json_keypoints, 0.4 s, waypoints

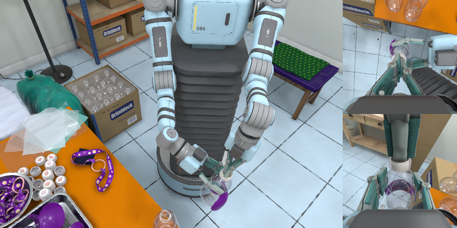R 567 35 169, 44 81 -40, 90 -40 16, 62. L 561 46 237, 11 -19 -98, -58 -81 9, 0. Camera 988 -116 943, -68 -3 -73, -5 100 1
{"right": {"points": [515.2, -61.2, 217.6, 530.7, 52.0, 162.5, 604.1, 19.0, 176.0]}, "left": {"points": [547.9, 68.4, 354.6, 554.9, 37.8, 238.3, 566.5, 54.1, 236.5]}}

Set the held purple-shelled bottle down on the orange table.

{"right": {"points": [515.1, -60.8, 221.0, 535.8, 50.2, 167.2, 599.4, 21.6, 179.2]}, "left": {"points": [546.5, 73.9, 365.2, 554.1, 43.4, 249.0, 565.6, 59.7, 247.2]}}
